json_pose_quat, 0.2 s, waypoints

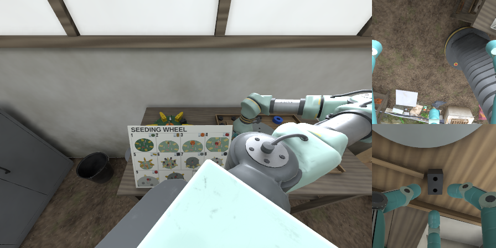R 126 -554 899, 0 0 -100, -50 87 0, 42, tips 0 -29 147, 25 15 146, -25 14 146. L 495 190 1209, 0 0 -100, 0 -100 0, 142, tips 0 82 147, 71 -41 147, -71 -41 147. Base. Head -50 46. Camera 74 -63 1446, 45 -53 -72, -77 -64 0
{"right": {"position": [0.126, -0.554, 0.899], "rotation": [0.000, -0.256, 0.967, -0.001], "gripper": 0.042, "thumb": [0.000, -0.029, 0.147], "index": [0.025, 0.015, 0.146], "middle": [-0.025, 0.014, 0.146]}, "left": {"position": [0.495, 0.190, 1.209], "rotation": [0.000, -1.000, 0.000, 0.000], "gripper": 0.142, "thumb": [0.000, 0.082, 0.147], "index": [0.071, -0.041, 0.147], "middle": [-0.071, -0.041, 0.147]}, "base": [0.000, 0.000, 0.000], "head": [-0.873, 0.802]}

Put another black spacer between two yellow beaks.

{"right": {"position": [0.124, -0.555, 0.899], "rotation": [-0.001, -0.256, 0.967, -0.001]}, "left": {"position": [0.496, 0.189, 1.209], "rotation": [0.000, -1.000, 0.000, 0.001]}}
